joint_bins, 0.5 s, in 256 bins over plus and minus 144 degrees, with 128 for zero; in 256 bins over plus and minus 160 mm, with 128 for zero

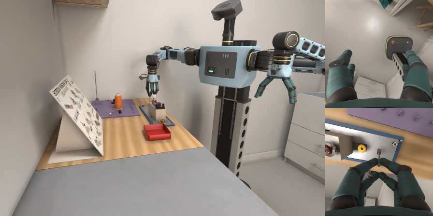R joints 74 104 -80 136 -92 83 -42, 303 -371 108, 0 0 -100, -27 -96 0, 0, tips 18 -8 131, 19 9 131, -19 6 130, -19 -5 130. L joints 100 103 -78 138 -75 106 -54, 286 360 219, 0 0 -100, 0 -100 0, 112, tips 19 66 131, 19 -66 131, -19 -66 131, -19 66 131. Torso joints 681. Base. Camera 1187 594 406, -68 -67 -29, -70 71 2

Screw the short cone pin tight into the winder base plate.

126 124 131 126 128 129 187 1 128 128 128 128 128 128 128 128 128 128 128 128 128 128 128 128 128 128 128 255 128 128 128 128 128 128 128 128 128 128 128 128 128 128 128 128
